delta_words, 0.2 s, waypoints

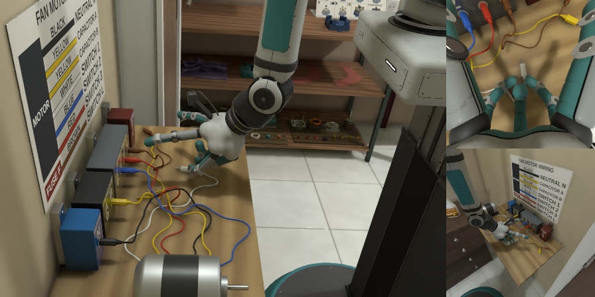R -29 519 760, -54 81 22, 83 48 29, 87, tips 0 -119 127, 112 -36 129, 10 12 143, 12 -17 93, -14 -6 143. Base. Camera 556, 4 53 85, 100 -7 0

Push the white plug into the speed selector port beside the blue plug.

R right 0 tipaway 0 open 4t500500500i500500500m502505504r500500500l495499504 B500500500
